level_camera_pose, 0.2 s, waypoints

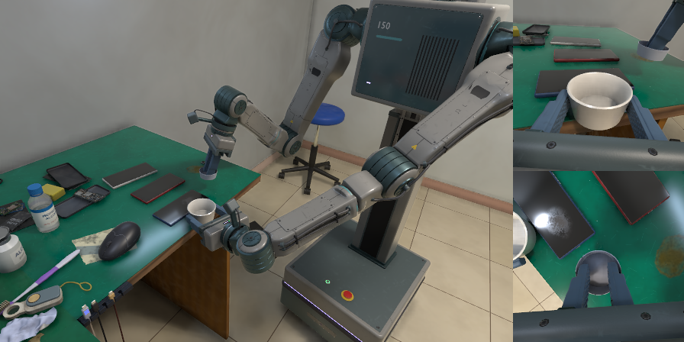R -111 473 769, -28 95 -13, -41 0 91, 21. L -107 516 625, -64 17 75, 76 0 65, 67. Camera 533, 3 52 85, 100 -5 0
R472618442472595487459500591021 L473629406436517575576500565067

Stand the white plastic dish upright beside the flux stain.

R473627461475596490463500593027 L473629407436517575576500565063
